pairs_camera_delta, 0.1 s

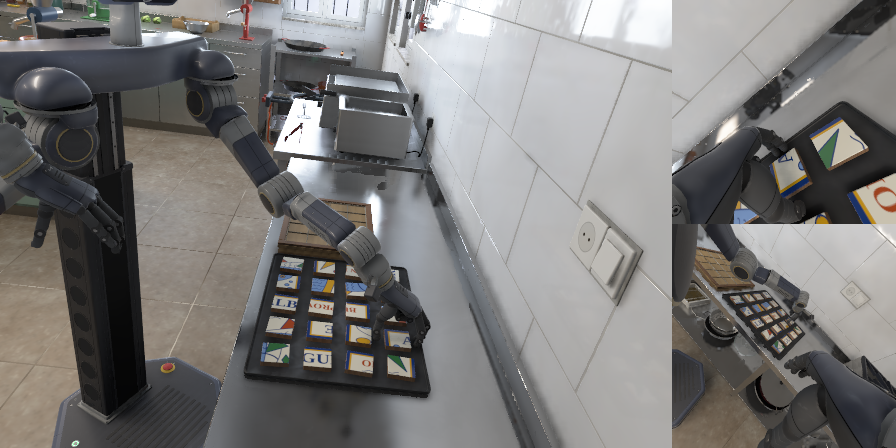R -422 27 810, -12 88 46, 96 -1 28, 96, tips 15 -12 123, 21 106 124, 4 106 125, -13 107 122, -28 104 102. L 135 249 1089, -12 88 46, -99 -11 -4, 72, tips 15 -3 124, 24 -91 125, 7 -91 125, -10 -40 66, -21 -39 59. Base. Camera 715, 12 -88 -45

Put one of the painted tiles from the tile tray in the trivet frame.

L: position x=+0 y=-1 z=+1 rotation rx=+0.0 ry=+0.0 rz=+0.1 grip=-6 thumb thumb_x=+0 thumb_y=-6 thumb_z=+0 index index_x=+0 index_y=+5 index_z=+0 middle middle_x=+0 middle_y=+5 middle_z=+0 ring ring_x=+0 ring_y=+0 ring_z=+0 little little_x=-1 little_y=+0 little_z=+1 | base forward=+0 left=+0 turn_left=+0.0
